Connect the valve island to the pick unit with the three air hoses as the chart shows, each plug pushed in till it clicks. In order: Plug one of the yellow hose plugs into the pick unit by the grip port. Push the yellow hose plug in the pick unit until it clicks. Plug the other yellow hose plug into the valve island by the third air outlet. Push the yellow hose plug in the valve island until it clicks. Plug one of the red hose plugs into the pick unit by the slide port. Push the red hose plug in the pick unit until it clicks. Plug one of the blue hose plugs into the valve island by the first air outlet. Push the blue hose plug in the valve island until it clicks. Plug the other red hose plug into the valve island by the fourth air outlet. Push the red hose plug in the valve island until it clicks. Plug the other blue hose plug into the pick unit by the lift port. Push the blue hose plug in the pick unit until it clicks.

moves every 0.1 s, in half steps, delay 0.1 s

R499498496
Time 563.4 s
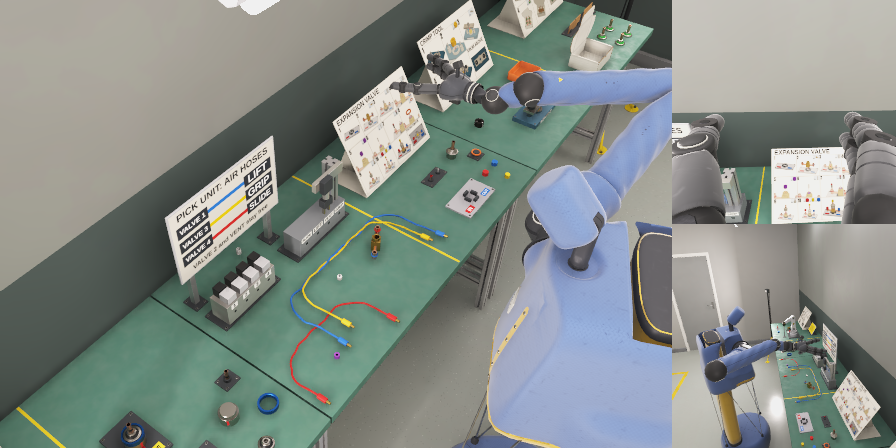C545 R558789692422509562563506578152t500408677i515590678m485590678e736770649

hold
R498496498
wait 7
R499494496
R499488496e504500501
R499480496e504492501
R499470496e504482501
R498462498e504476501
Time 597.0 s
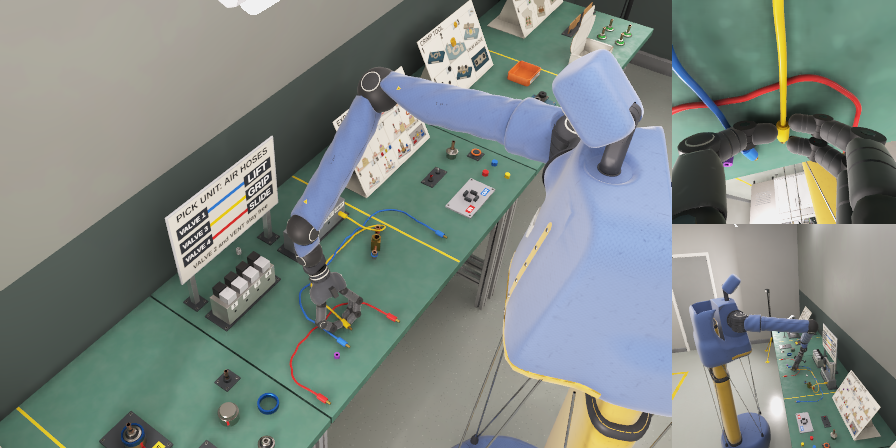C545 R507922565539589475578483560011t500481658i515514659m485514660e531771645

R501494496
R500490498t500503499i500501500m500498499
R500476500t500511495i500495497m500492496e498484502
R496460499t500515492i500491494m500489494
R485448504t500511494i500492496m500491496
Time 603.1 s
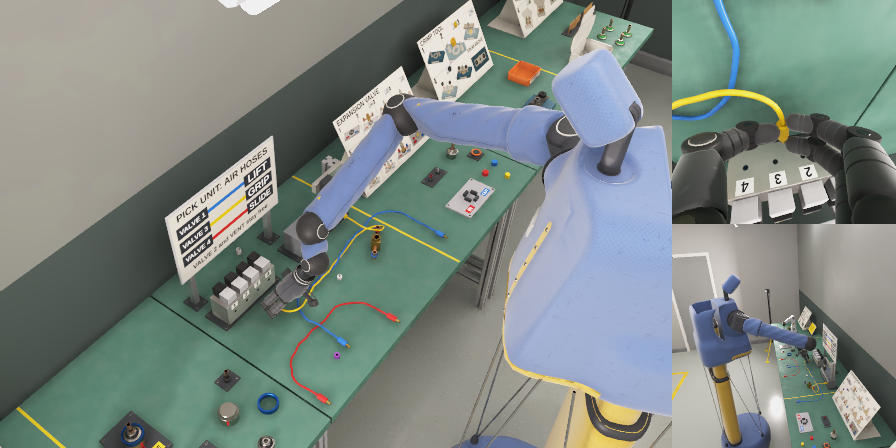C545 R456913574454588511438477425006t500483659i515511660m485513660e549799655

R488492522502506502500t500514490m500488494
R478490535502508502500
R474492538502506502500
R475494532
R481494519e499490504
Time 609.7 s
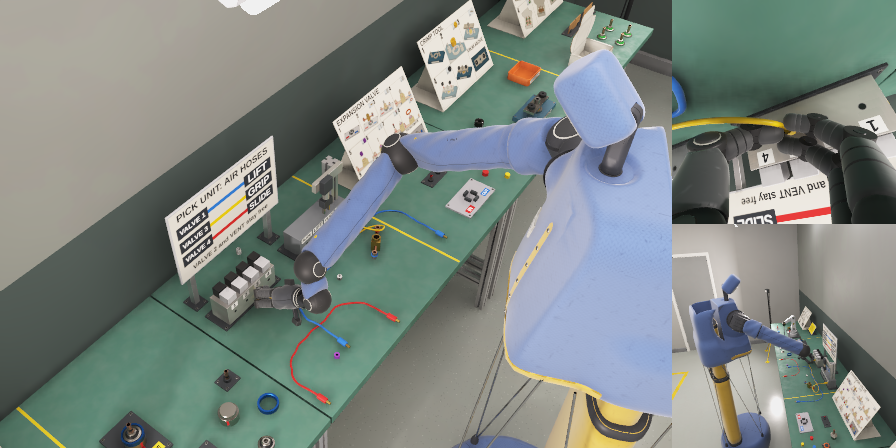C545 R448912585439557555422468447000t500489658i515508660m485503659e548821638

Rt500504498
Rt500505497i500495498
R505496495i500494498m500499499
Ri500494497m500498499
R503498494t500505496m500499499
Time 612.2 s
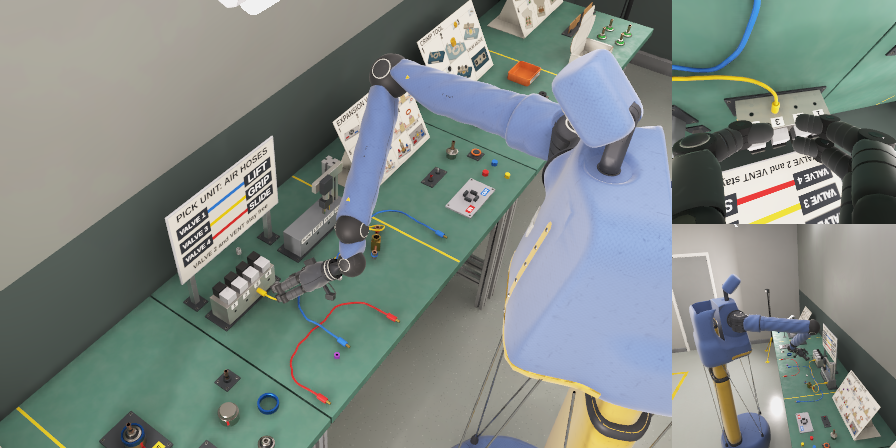C545 R461895578424562517456470415023t500476659i515522660m485522660e539767655

R538486500499456494500e549458550
R545488499499448492500e585482576
R549490500499440492500e613504591
R551494500499434492500e627516591
R551494500501432492500e623518578
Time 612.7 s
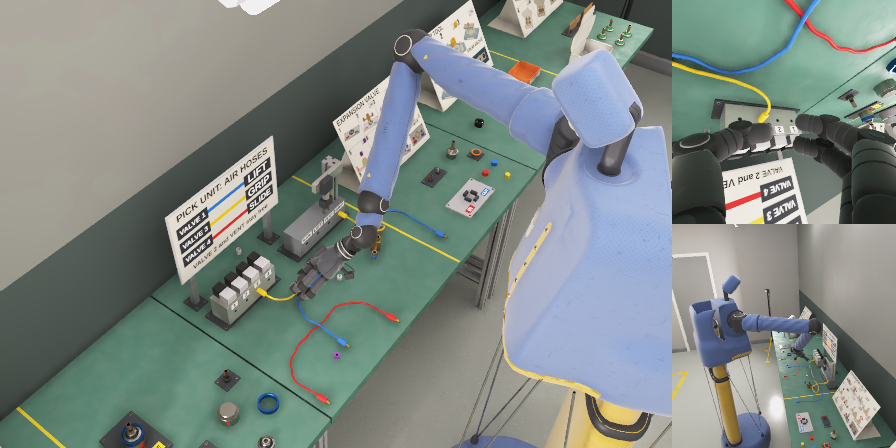C545 R473893577429568483497473404023t500476659i515522660m485522660e555758671

R549496500501430492500e608516562
R549498498503430492500e590518547
R547498499505432493500e568522531
R547500499505432493500e546520519
R547502499505432493500e521518507
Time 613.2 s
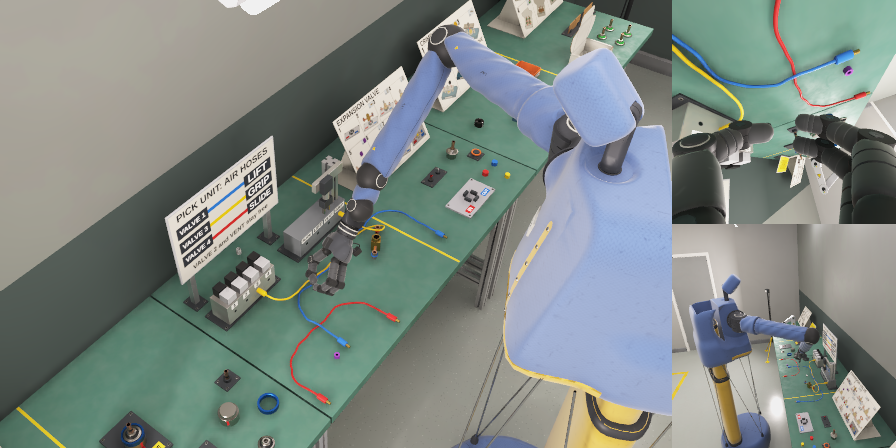C545 R487893576456574449553476419023t500476659i515522660m485522660e580763685

R547500499507432493500e485494494
R545500497509432495500e456472483
R545502495511432496500e443482475
R546504493511432496500e440488470
R550504494511432498500
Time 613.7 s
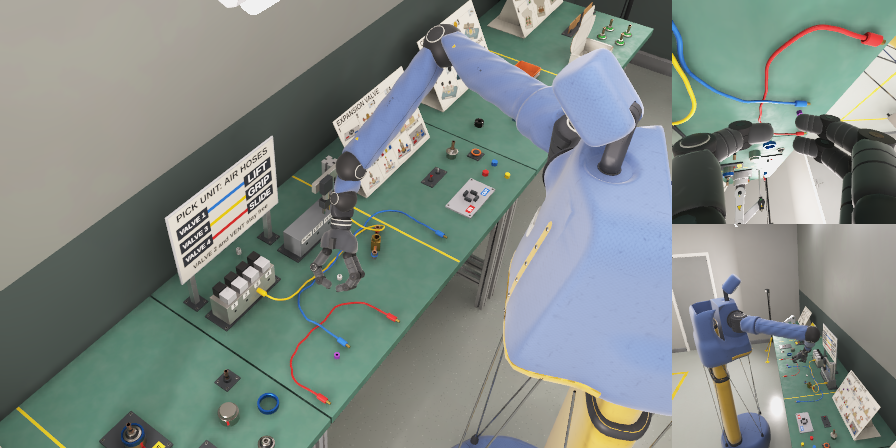C545 R500895575494579439590478463023t500476659i515522660m485522660e577761684

R550506494510432500500e427486460
R550506494510432502500e432492459
R554510492510434502500e423486451
R556512491510434502500e427494450
R558516489510432504500e435508451
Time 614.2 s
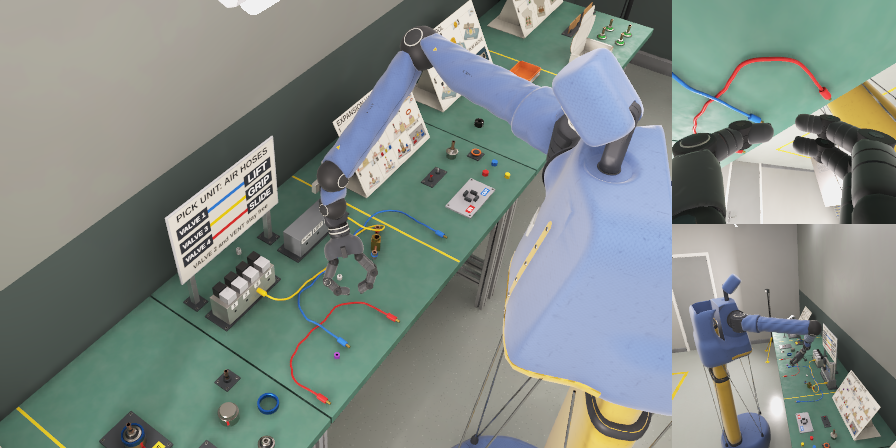C545 R515897574526584453596481520023t500476659i515522660m485522660e560757674

R562520490509432506500e448520457
R562520490507436505500e446514455
R566526490507444505500e452512458
R560524491505462505500e477522478
R550520494502482502500e506538501
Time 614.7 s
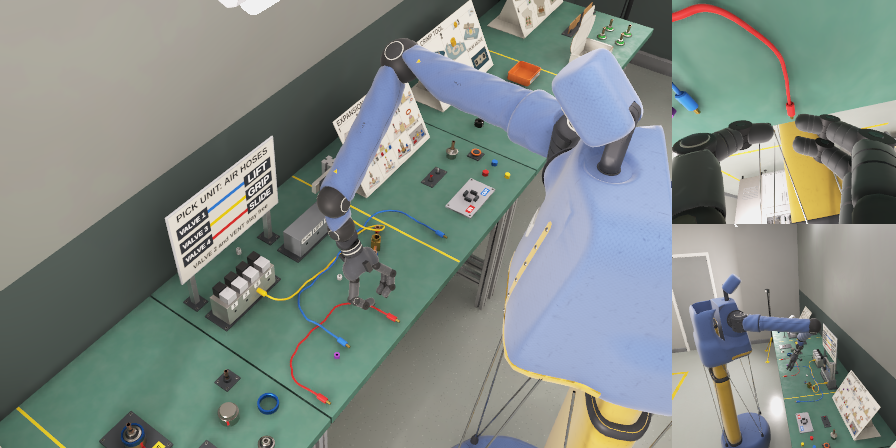C545 R532904573541588477572484568023t500476659i515522660m485522660e547760663

R533512497e513530508
Re506512503
hold
hold
R505516493502502498500
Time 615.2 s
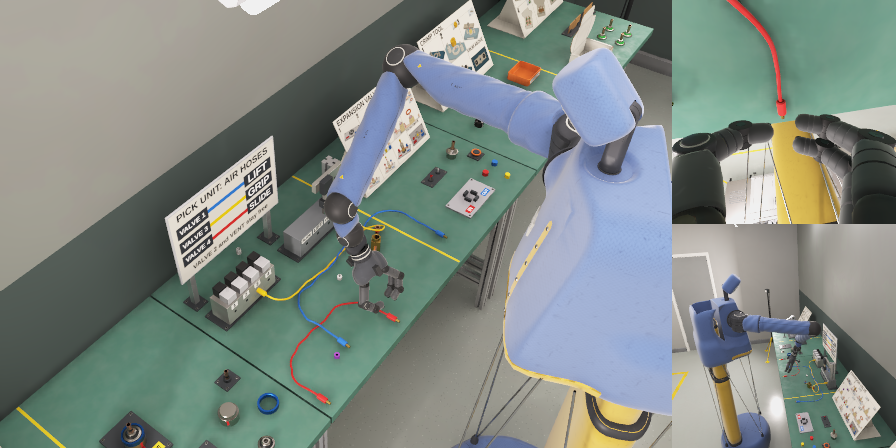C545 R537906573542588480569484571023t500476659i515522660m485522660e548765664

R511534492
R514546490500504500500
R514550490
R514546490
R509536491
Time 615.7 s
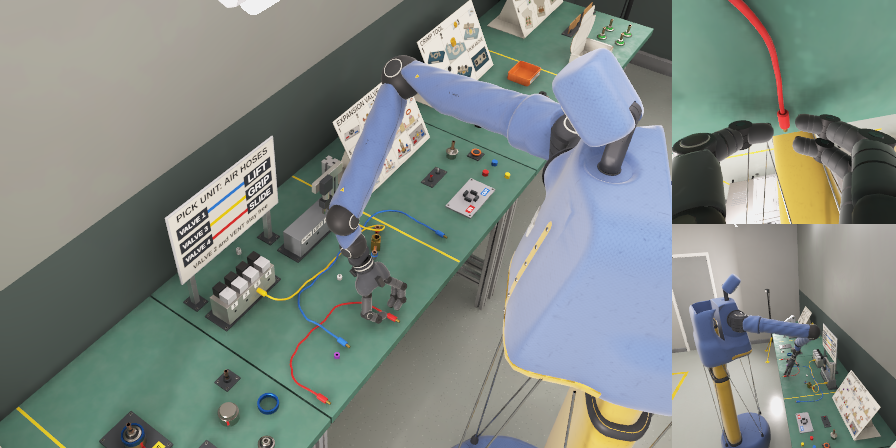C545 R540917571542588479570483569023t500476659i515522660m485522660e547773662

R507524495
R505514497
hold
R502504500
R502504500500502500500
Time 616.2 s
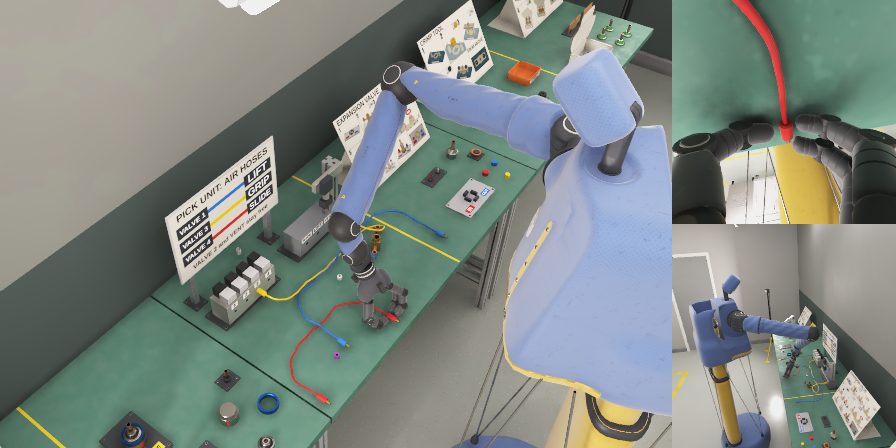C545 R541922570542588479570483569023t500477658i515523659m485522660e547777661

hold
Rt500505501i500496501m500496500
R502502498t500506501m500495500
R502500498i500496501m500495500
R500502498t500503500i500496501m500495500
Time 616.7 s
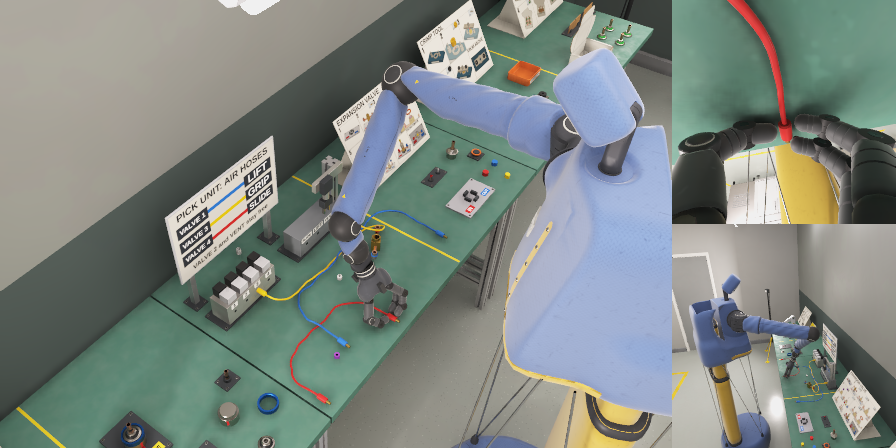C545 R541922570541589479571483568016t500481659i515521659m485518660e547777661

Rt500503500i500496501m500495500
R501504496i500496501m500495500
Rt500498500i500496501m500499500
Ri500496501
Ri500496501
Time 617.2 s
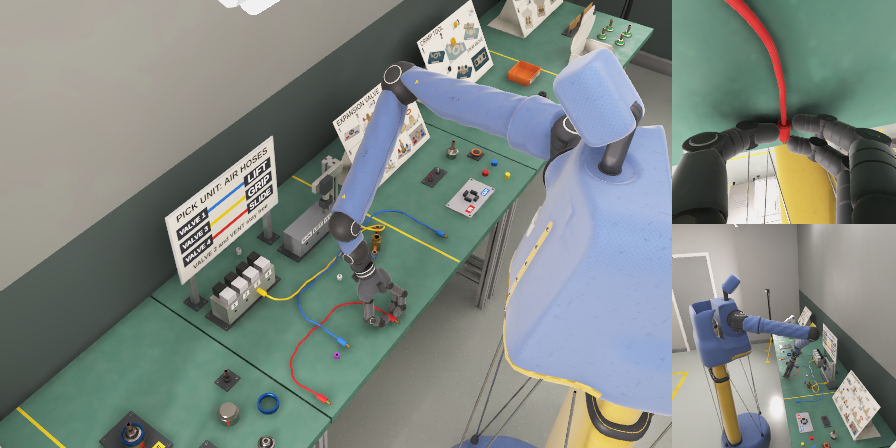C545 R541922570542589479571483568011t500483659i515518659m485515661e547777661

Rt500503498i500499500m500497498
Rt500510495i500493498m500491496
Rt500516490i500488494m500486492
Rt500517489i500487494m500484491
R502500498t500517490i500489496m500482491
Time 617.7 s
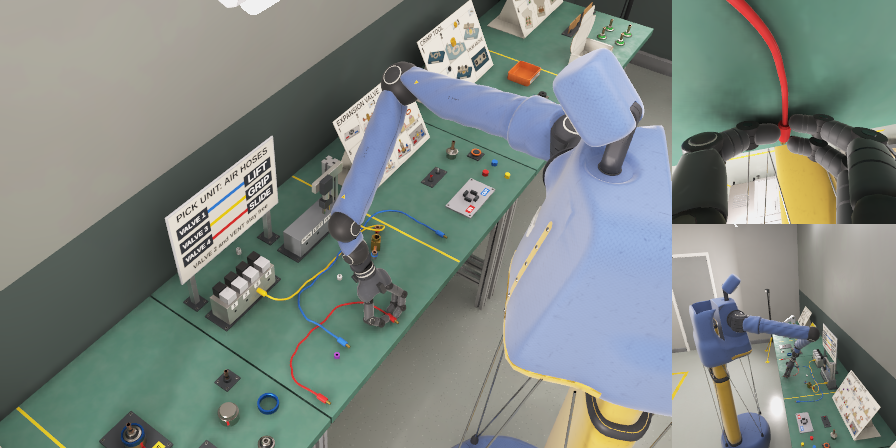C545 R541922570542588479571483568008t500484658i515515658m485515660e547777661

R502496498m500482490
R502492498
R502488498i500490494
R498472500t500514491i500492495m500484491
R495458503t500511493i500494497m500486492e501470508
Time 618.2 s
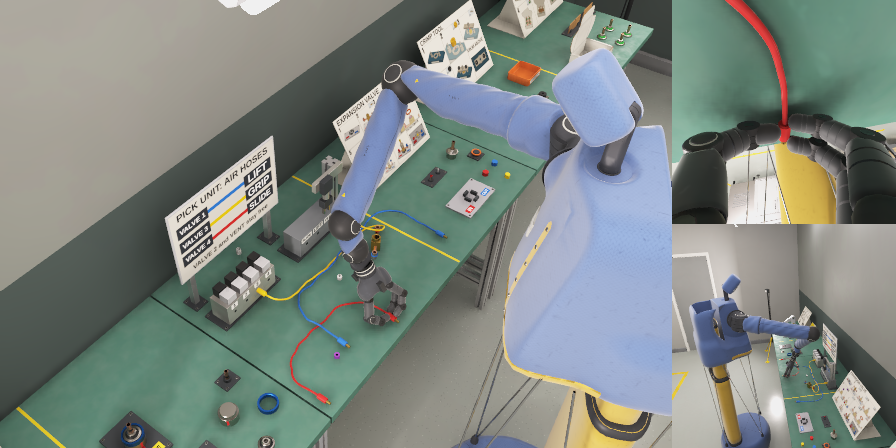C545 R541920570542588479571483568007t500485658i515514659m485515661e548777662

R486448512
R481448517
R488466512
hold
hold
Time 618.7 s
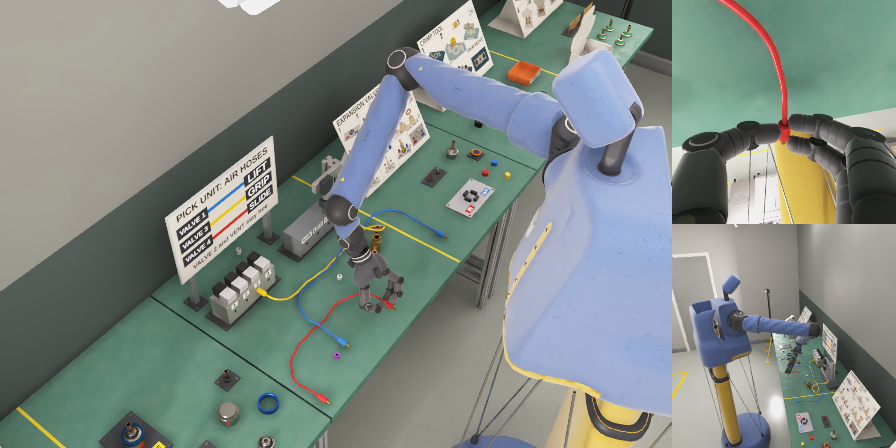C545 R538910574541588478571483568007t500485658i515514659m485515661e549768665

hold
R488488488500510500500
R473478479502524500500
R459472475502540498500
R453470476500550498500
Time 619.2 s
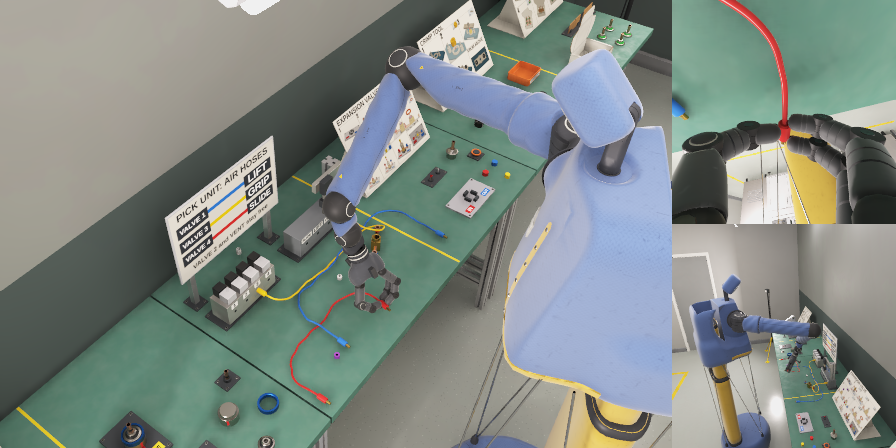C545 R533907571539588474579483559007t500485658i515514659m485515661e550768666

R450470484500556500500t500512492i500494496m500485491
R451470492500558500500t500514491i500492495m500484490e555502539
R451472500500560500500t500516490i500491494m500482489e555504537
R452476507500560500500t500517489i500490494e559506538
R455480513500560500500t500518489i500488494m500480488
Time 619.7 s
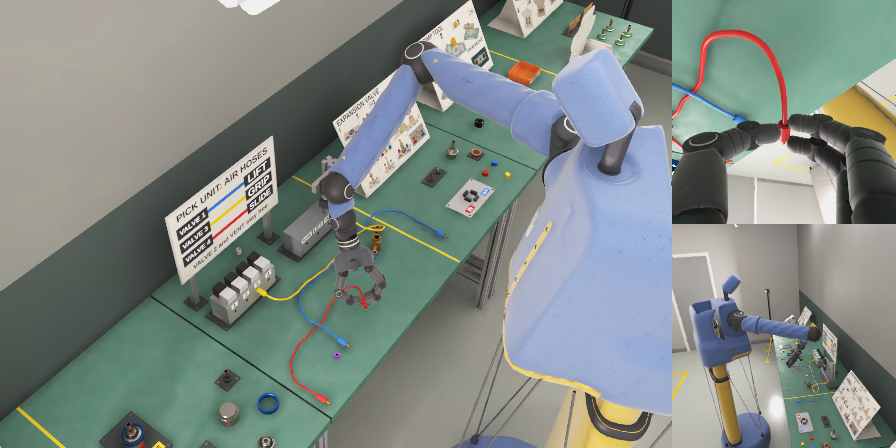C545 R519900568522588458598481510007t500485658i515514659m485515661e561769674

R458482520500560500500
R464486525500560500500
R465488527500562500500
R469492531500562500500e566508531
R472494534500560502500e561506526
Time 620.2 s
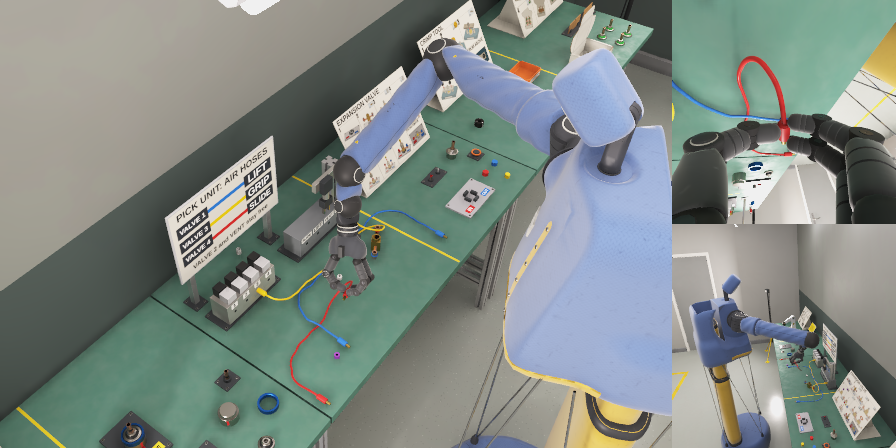C545 R507896575497588453587480456007t500485659i515513659m485514661e578772683

R476496537500560502500
R480500537500560500500
R482502540500560500500
R483504542500560500500
R487506543500560502500e541512511
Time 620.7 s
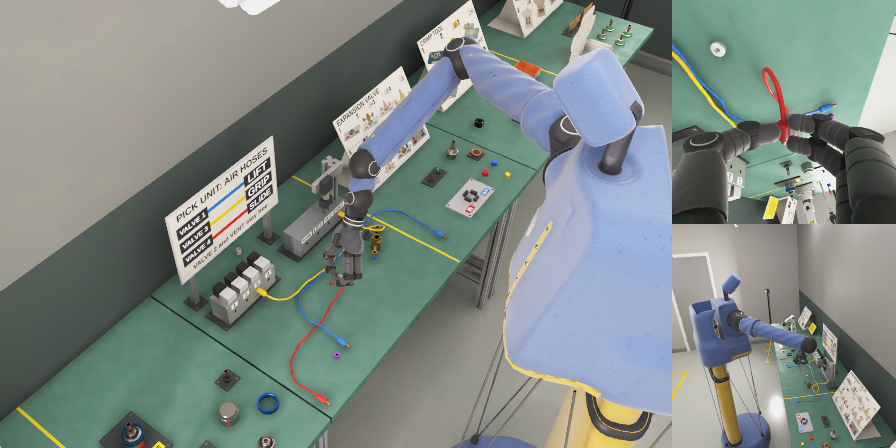C545 R500896586473588462550479416007t500485659i515513659m485514661e592774688

R489510543500560502500e533508509
R491512545500560500500
R491514545500560500500
R491516545502560500500
R490518547502560500500
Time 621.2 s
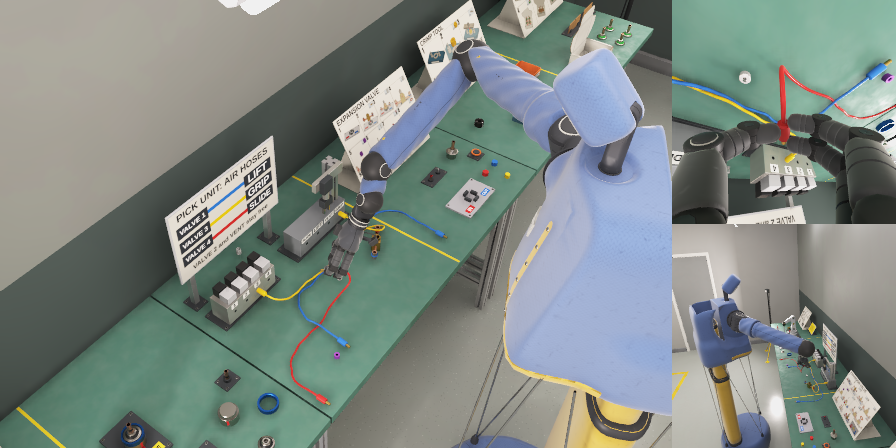C545 R496900600457588481497478403007t500485659i515513659m485514661e599777690

R490522549502558502500e497516495
R490524553502556502500e491516493
R489530557500554500500t500519487i500490494e489520492
R486534561500546500500e487520490
R485530554502528500500
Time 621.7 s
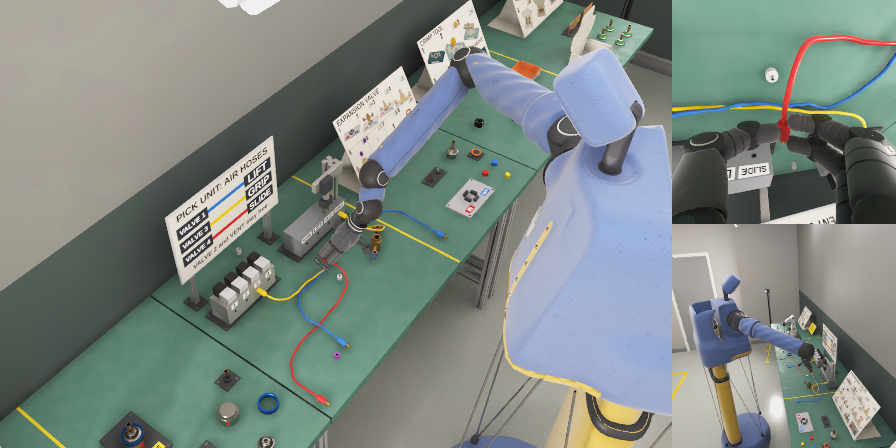C545 R492907615453588505448477418006t500485659i515513659m485514661e598782689

R489526545
R496514526
hold
Rt500518488i500491495m500481489
Rt500514490i500494497m500484491
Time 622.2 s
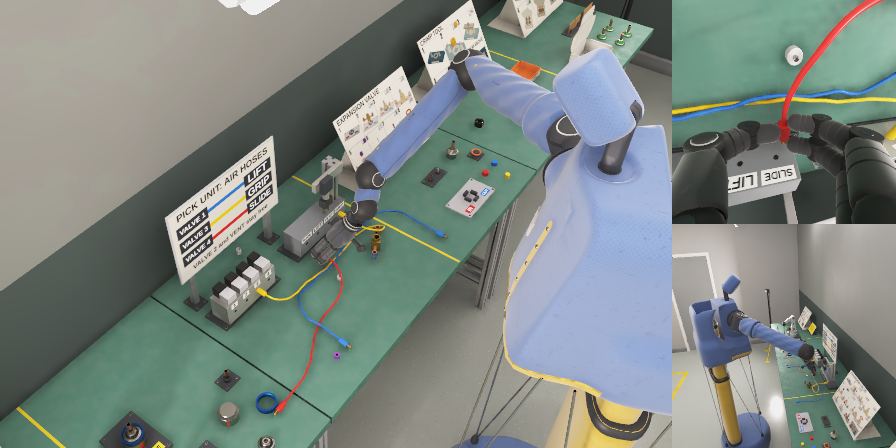C545 R490912624453588509442477422006t500485659i515513659m485514661e598784689

Rt500514491
hold
hold
hold
R492496513500504500500
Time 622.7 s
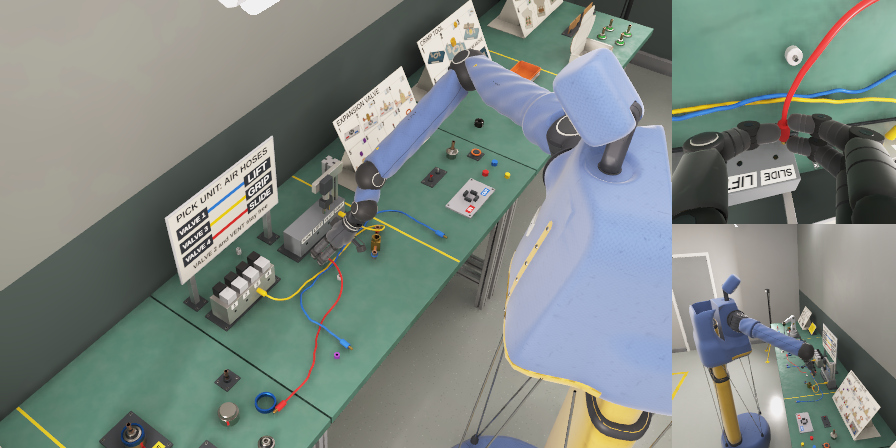C545 R490912624453588509442477422007t500485659i515513659m485514661e598784689

R482494525500508500500
R477494529500508500500
R476496525
R481496519500502500500
R488494510
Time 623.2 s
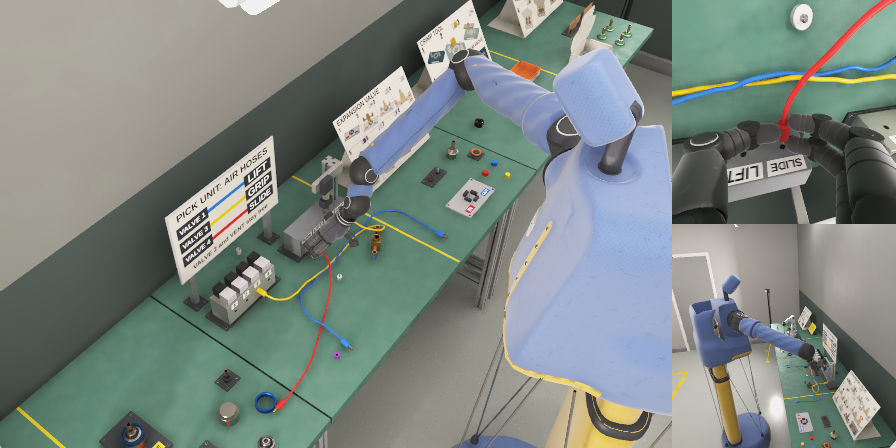C545 R484912631454588511438477425007t500485659i515513659m485514661e597784688

R495498505
R499502504
R498502500
R497500495
R495496493
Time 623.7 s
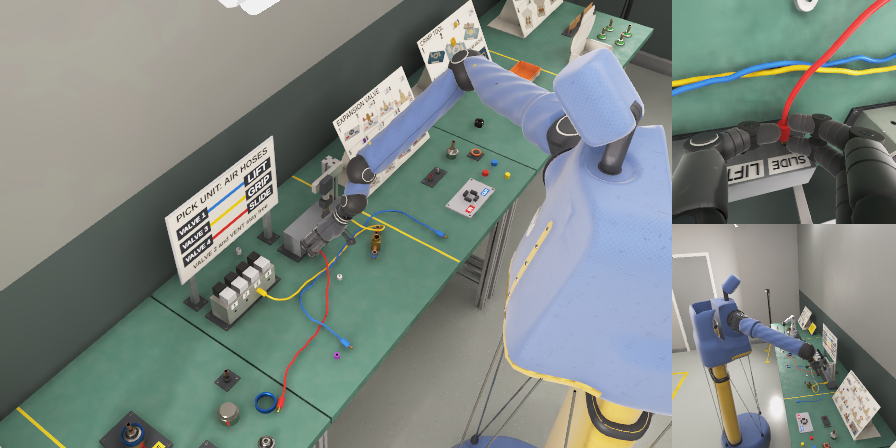C545 R483913632454588511438477425007t500485659i515513660m485514661e597784688

R497492495e492494499
R498490500t500515490
R500492502t500516489i500492496m500482490
R499496504t500518487i500490494m500481488
R499498504t500519487m500480488
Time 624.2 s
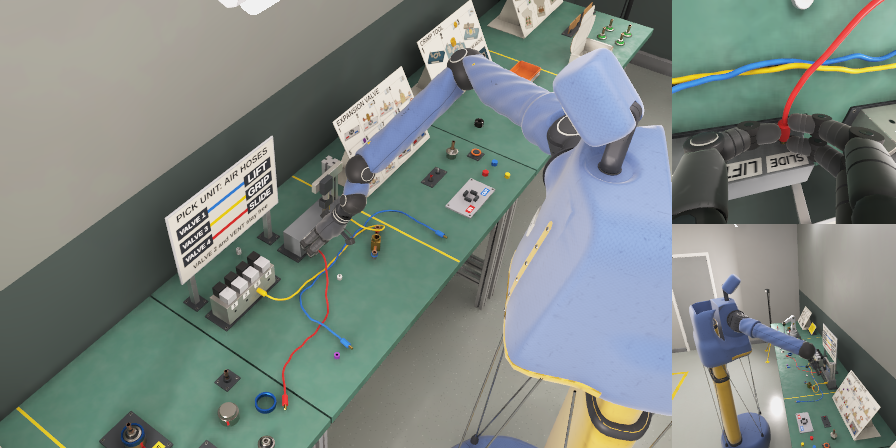C545 R482912632454588511438477425007t500485659i515514660m485514661e596783688

R498500500
R496500499
R496498501
R493496503
R491496503
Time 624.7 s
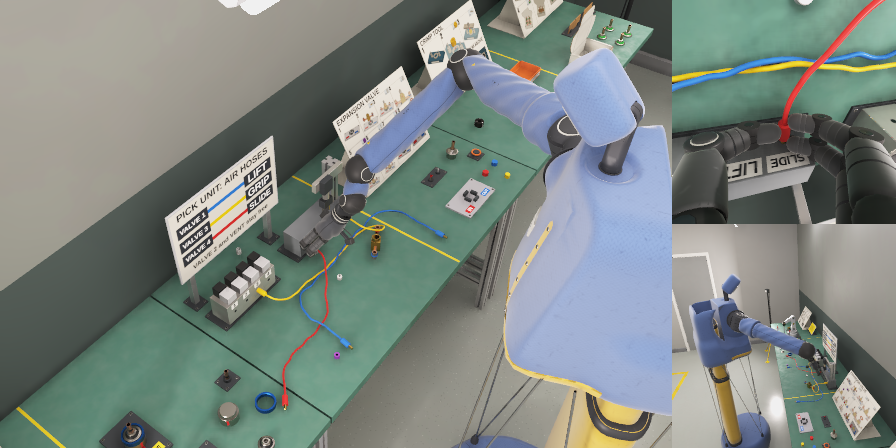C545 R482912633454588511438477425007t500485659i515514660m485515661e596783688

R491496503
hold
R496496501
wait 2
R498498500t500510494i500495497m500489494
R498498498t500501500i500499500m500499500
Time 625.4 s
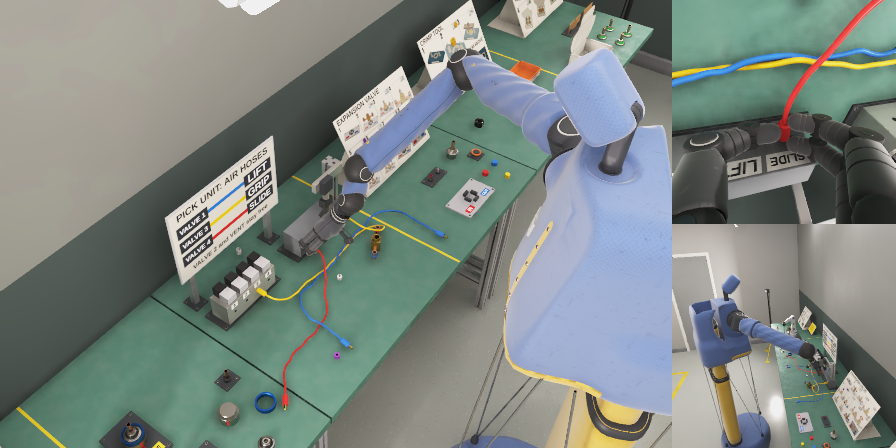C545 R481912633454588511438477425007t500485659i515514660m485514661e595783688

Rt500498500i500502500m500501500
R500496498t500497500i500503500m500503500
Rt500496500i500505500m500505500
R502496498502502502500t500495500i500505500m500505500
R507498495506512511500t500497499i500503500m500503499
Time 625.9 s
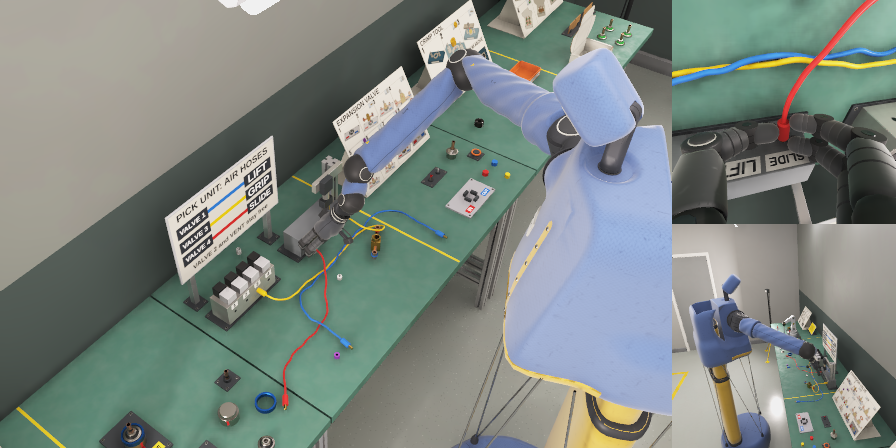C545 R481912633454588511438477425012t500482659i515516660m485517661e595783688

R511498492511520522500i500501500
R514498490516526527500
R513498492520528527500e498534489
R512500490520528527500e484534483
R512500490522528528500e467530479
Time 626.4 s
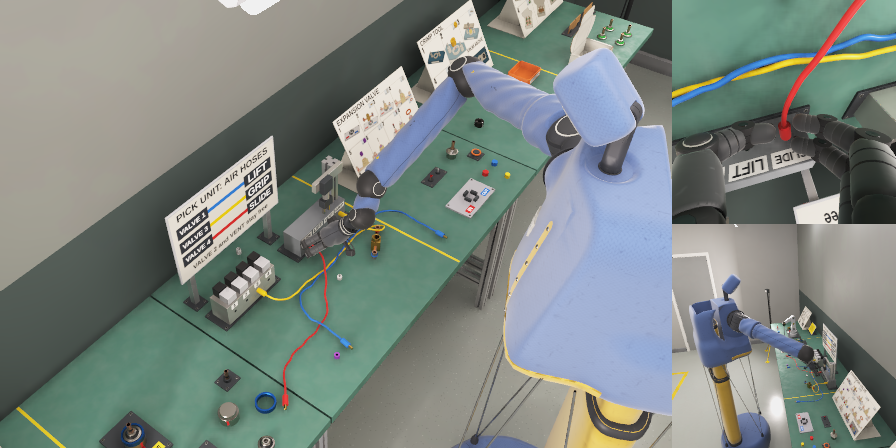C545 R482912633443577530429473435018t500479658i515519660m485519660e597790686

R512500490524528526500e436516472
R513500492523526522500
R509498495514516514500
R505496497507506507500
hold
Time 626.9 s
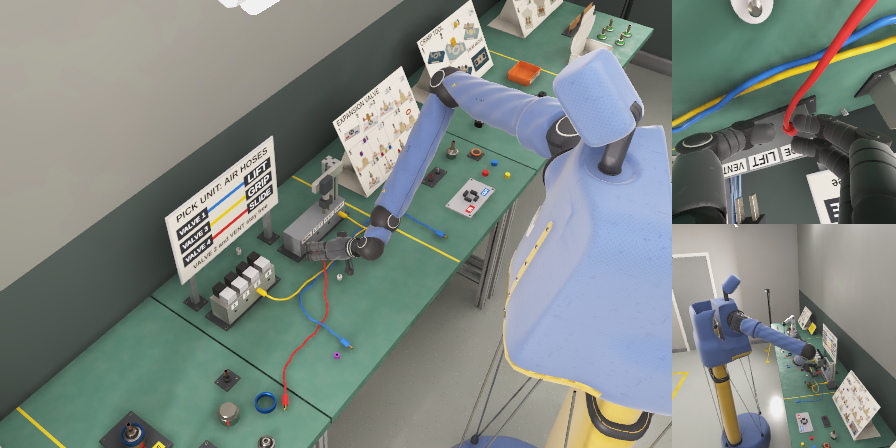C545 R485912632439558554422468446018t500479658i515519660m485519660e583793680

hold
hold
R499496496t500505500i500495500m500495500
R497496495
R496496497t500505500i500495500m500495500
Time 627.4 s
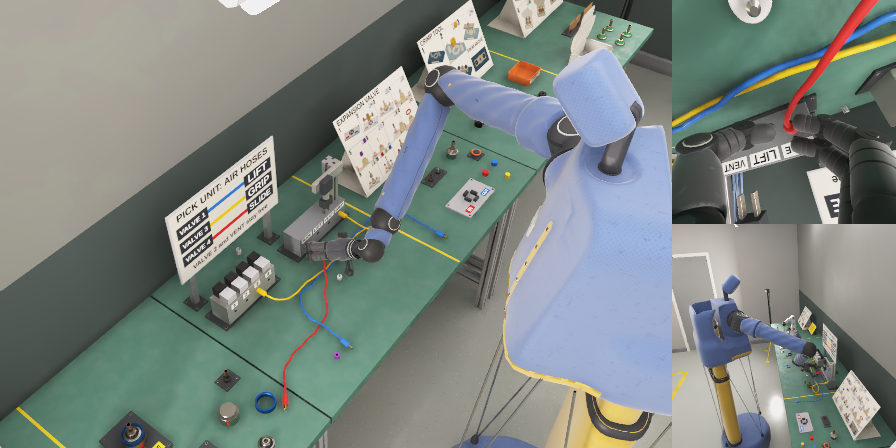C545 R485912632439557555422468446016t500480658i515518660m485519660e580792679

Rt500504500i500495500m500495500
Ri500495500m500495500
Rt500503500i500495500m500495500
R500498498t500504500i500495500m500495500
R498498500t500504500i500495500m500495500
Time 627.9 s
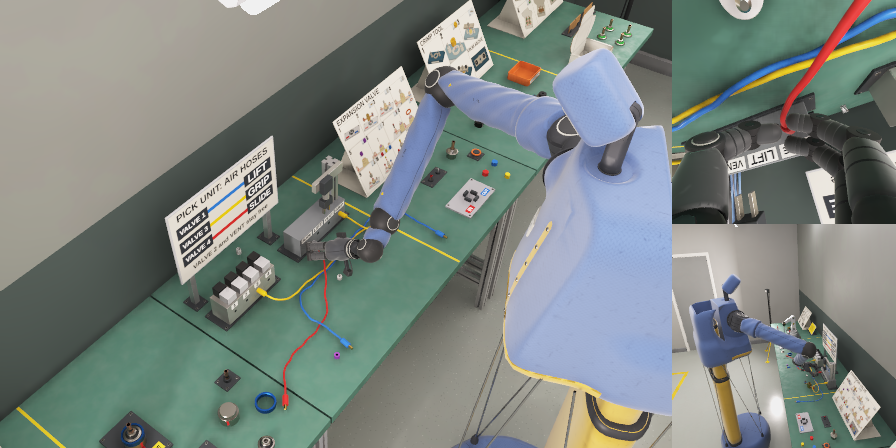C545 R484912632439557555422468446002t500486658i515511660m485511660e580792679

R497496504t500504500i500494500m500495500
R497496508t500499500i500494500m500495500
R493496509t500503498i500497498m500497498
R486496512i500497497
R484496514i500498498
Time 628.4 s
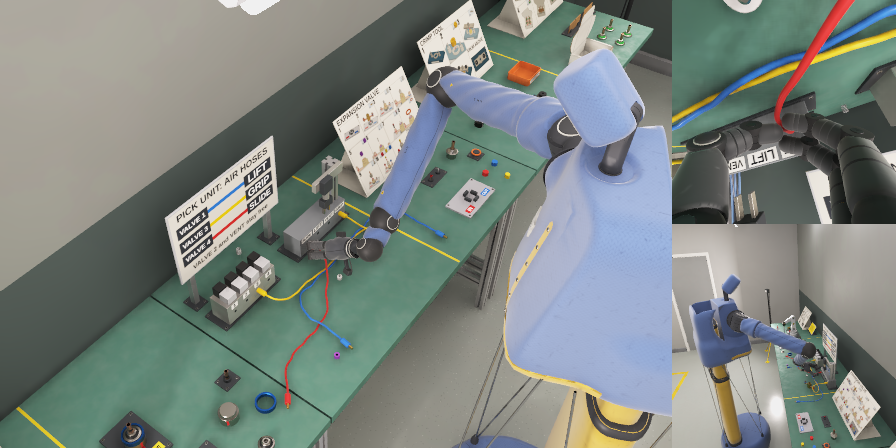C545 R484912632439557555422468446000t500487658i515506661m485504660e581793679

R479496515
R479496515
R479496515
R481496515
hold
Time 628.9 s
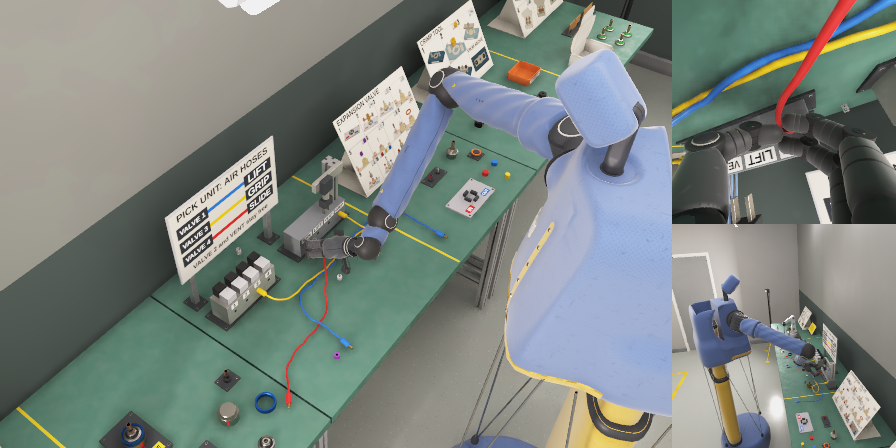C545 R482912634439557555422468446000t500487656i515507659m485504658e583794679

R495498505
R504498499
R509498493
R511498492
R511496492
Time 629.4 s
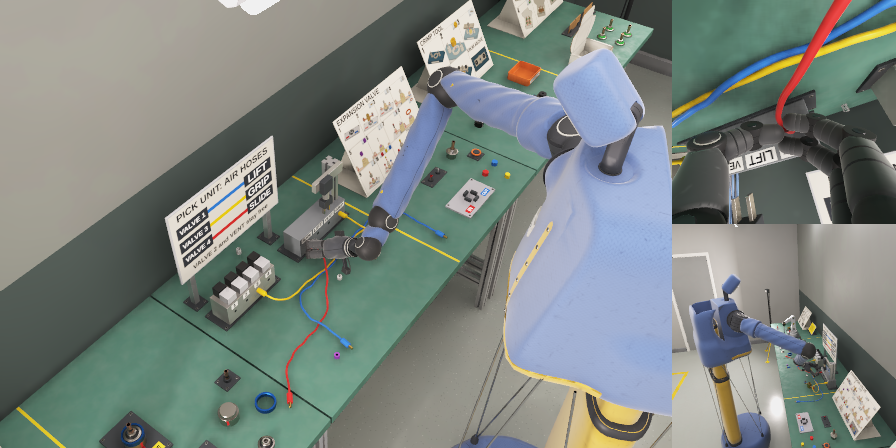C545 R483912633439557555422468446000t500489658i515508660m485504659e582793679

Rt500503499m500499500
Rt500503498i500495497
Rt500504498m500498499
Ri500494497
Rt500504498i500493496m500497499
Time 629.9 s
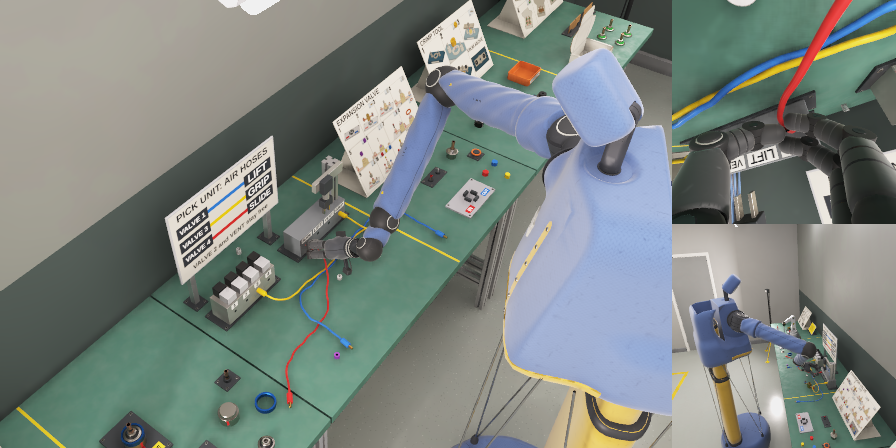C545 R484911633439556555422468446000t500490658i515509661m485504659e581792679

R505498497t500503498i500494496m500499499
R502498498t500497499i500501497m500506500
R500498498t500489502i500510499m500514501
Rt500486501i500513499m500517501
R502496498i500512500
Ri500506500
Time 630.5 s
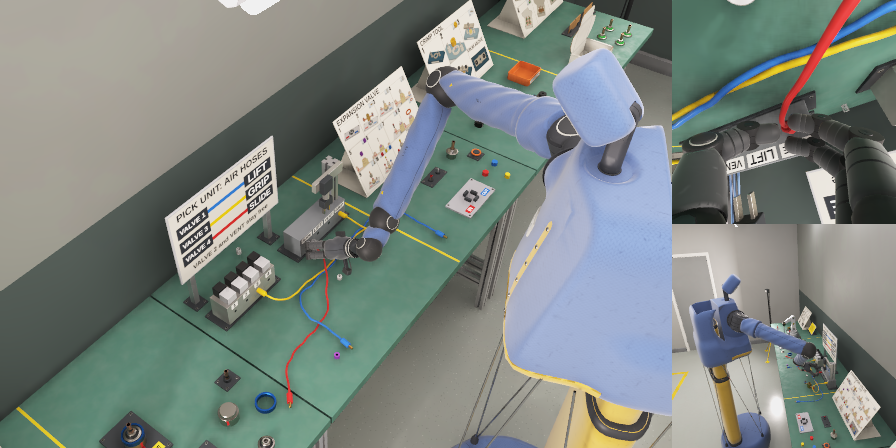C545 R484912633439557555422468446011t500482659i515516660m485515660e581792679

R505486495
R516466488500496500500
R521454485498490498500
R523458485499480496500e511442522
R523466485499472496500e509430522
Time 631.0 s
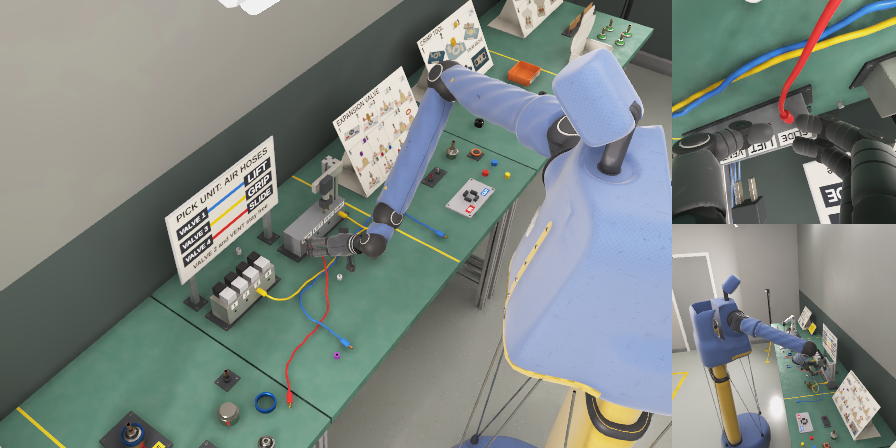C545 R486906631437557553424468444023t500476659i515522660m485522660e583787682

R520464487498470498500e526440524
R525464482497462495500e565462535
R529460470497446493500e598460544
R529462460497436493500e614460544
R522472451497432491500e620478537
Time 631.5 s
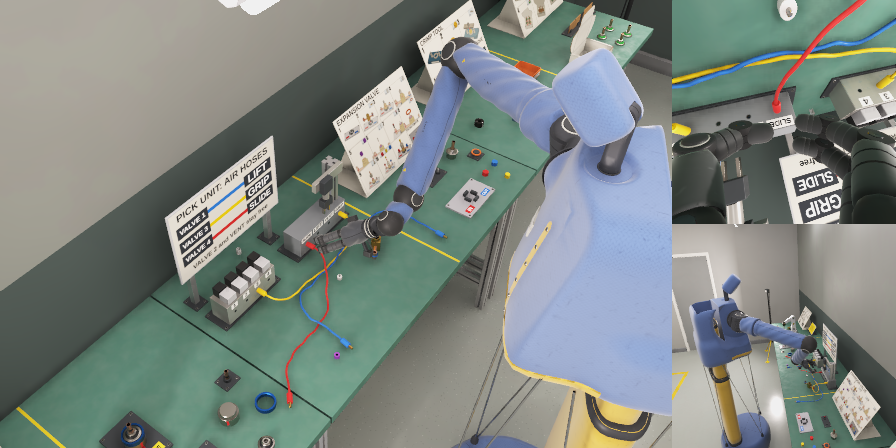C545 R492897626426562528446470421023t500476659i515522660m485522660e594773690

R513482445498432489500e607492527
R508490447498430489500e586498518
R506494448500430490500e555494511
R506498452502430490500
R504498450502430490500
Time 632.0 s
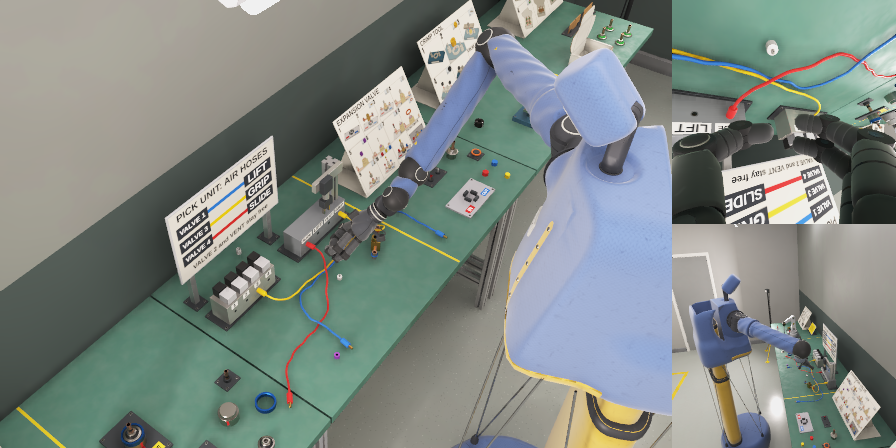C545 R496893611429568481500473404023t500476659i515522660m485522660e616770696

R504500450504430488500
R504500450506432489500e435476490
R502500450507432491500e417470485
R502500450509430491500
R502502450509430491500
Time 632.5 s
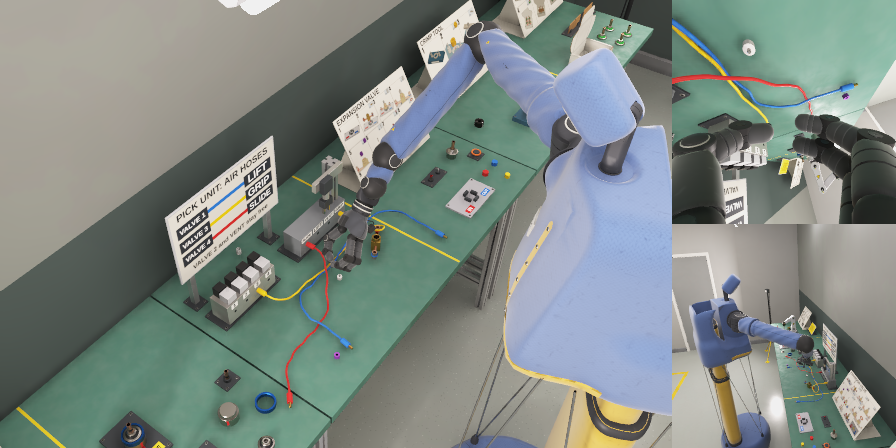C545 R497894597458574448556476421023t500476659i515522660m485522660e604764694

R500502447509432493500
R501502445511432496500e384492453
R501504443512432498500e377492444
R503508440511432498500
R503510440512432498500
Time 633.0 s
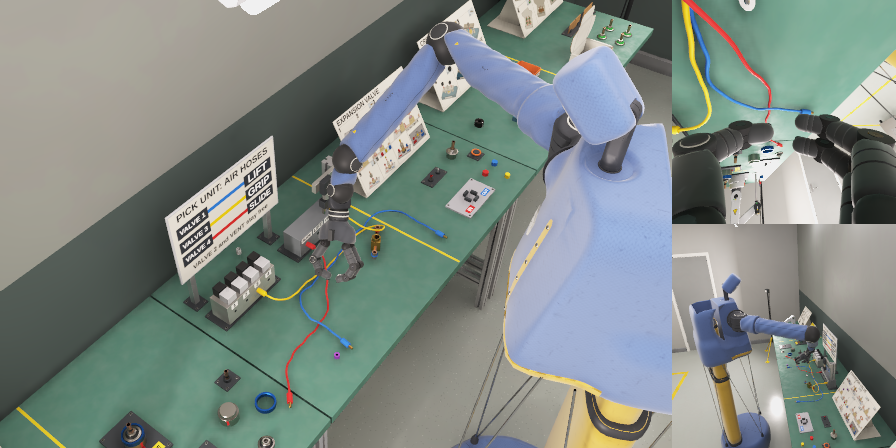C545 R499895583497581441592479467023t500476659i515522660m485522660e576760683

R500510439512432502500e373498417
R502514436512432502500e381504408
R507518432512432504500e386514403
R505520428509434506500e389510395
R508526424509438506500e391504385
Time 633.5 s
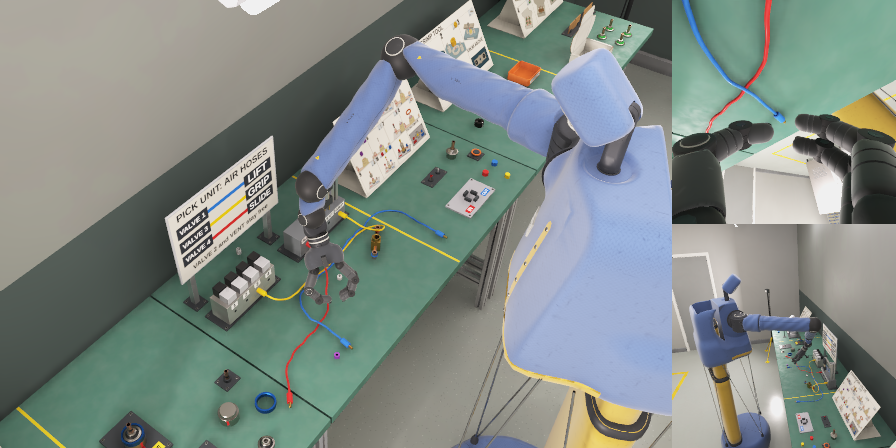C545 R500899567528586457595482527023t500476659i515522660m485522660e544758661

R507524428507452505500
R508524438504472503500
R507518459
R505508483502498500500
hold
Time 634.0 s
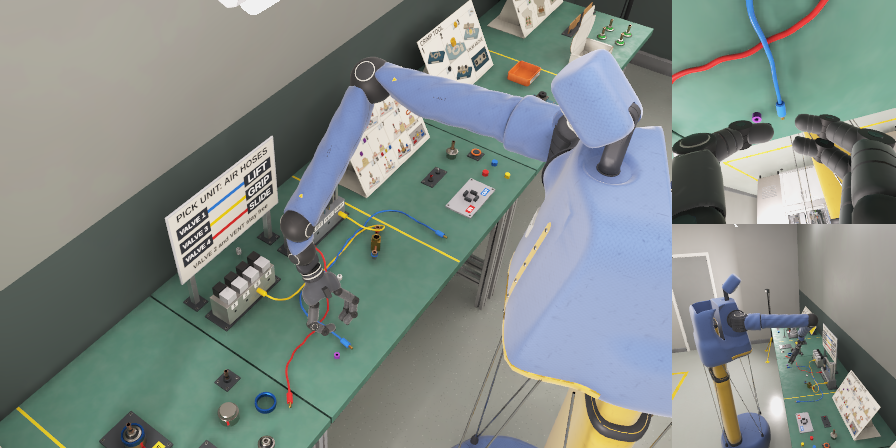C545 R502906551538588473580483558023t500476659i515522660m485522660e526761640

R501496496
R501496496
hold
R500500498
R493516505
